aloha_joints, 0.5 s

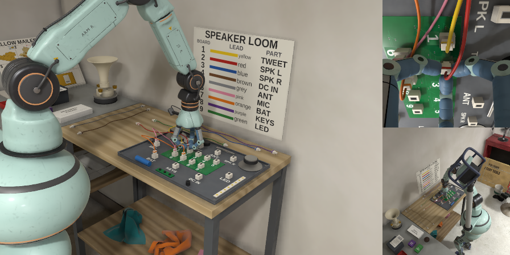R joints 14 41 106 3 28 13, 462 -116 26, 0 0 -100, 87 -50 0, 9, tips 0 -14 133, 11 8 133, -8 4 131. Torso joints 306. Base. Camera -412 -900 603, 69 61 -39, 67 -74 2
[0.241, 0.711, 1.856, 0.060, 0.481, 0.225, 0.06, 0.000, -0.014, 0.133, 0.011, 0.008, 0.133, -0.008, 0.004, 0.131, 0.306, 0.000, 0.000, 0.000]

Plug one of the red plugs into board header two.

[0.234, 0.694, 1.864, 0.053, 0.486, 0.238, 0.00, 0.000, -0.011, 0.131, 0.008, 0.005, 0.131, -0.007, 0.004, 0.131, 0.306, 0.000, 0.000, 0.000]
